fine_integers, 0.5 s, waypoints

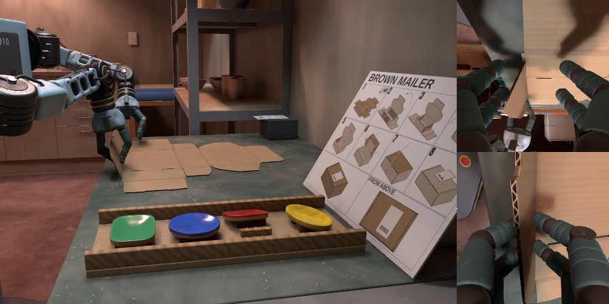R 353 144 31, 19 9 -98, 86 46 21, 0, tips 18 -7 130, 19 5 130, -19 5 130, -19 -7 130. L 246 395 43, 29 -54 -79, 88 47 0, 57, tips 19 36 131, 19 -37 132, -19 -36 131, -19 36 131. Base. Camera 909 -804 306, -25 94 -24, 97 26 0
35325,14388,3082,15494,25878,2710,0,1830,-669,12976,1857,548,13043,-1857,527,13047,-1857,-698,13000,24599,39519,4338,13019,21769,-4453,5694,1853,3631,13099,1857,-3683,13159,-1857,-3647,13095,-1857,3616,13074,0,0,0

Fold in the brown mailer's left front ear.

35289,14430,3009,15517,25887,2686,0,1879,2068,11147,1857,-3560,9396,-1857,-3556,9399,-1857,3186,9584,31943,37004,6064,13165,21666,-4387,5646,1853,3654,13097,1857,-3672,13159,-1857,-3677,13083,-1857,3624,13067,-20,46,3
